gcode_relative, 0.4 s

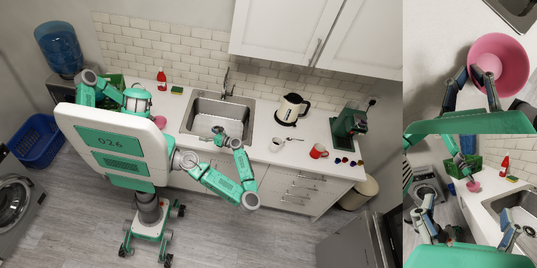R 295 -330 242, 37 90 -23, 86 -43 -28, 116. L 497 85 48, 33 -51 -79, -58 -77 25, 5. Base. Camera -701 -440 1467, 62 9 -78, 20 -98 5

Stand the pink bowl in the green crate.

T2 G91 G1 X0.3 Y27.0 Z62.4 A0.0 B0.0 C0.0 S0.0
